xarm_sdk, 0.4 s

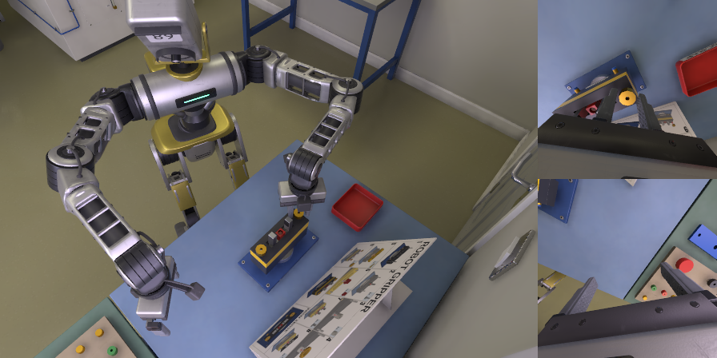R 590 -244 193, 0 0 -100, 90 -44 0, 110. L 489 132 137, 0 0 -100, 33 94 0, 35. Base. Camera 887 -154 965, -52 26 -81, 44 90 0
right.set_servo_cartesian([590.4, -244.2, 192.7, -180.0, -0.2, 63.6])
right.set_gripper_position(850)
left.set_servo_cartesian([489.3, 132.1, 137.5, 179.9, -0.1, 160.7])
left.set_gripper_position(268)
base.move(0.0, 0.0, 0.0)

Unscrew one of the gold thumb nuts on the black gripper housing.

right.set_servo_cartesian([590.3, -244.1, 192.5, -180.0, -0.2, 63.6])
left.set_servo_cartesian([489.1, 132.2, 137.3, 180.1, 0.0, 204.4])
left.set_gripper_position(106)
base.move(-0.2, 0.0, 0.0)
